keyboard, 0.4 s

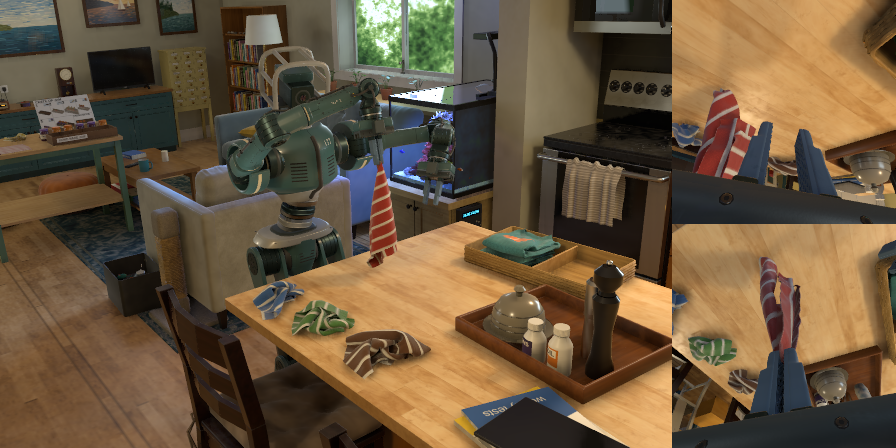R 102 484 1909, 11 96 -26, 91 0 41, 3. L 267 644 2000, -23 84 -48, 88 -3 -48, 24. Base. Camera 843, -2 33 94, 100 5 0

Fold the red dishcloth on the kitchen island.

R> a11 f22 w5 i1 q1 j1 z2 L> d1 f6 w17 i8 e8 l4
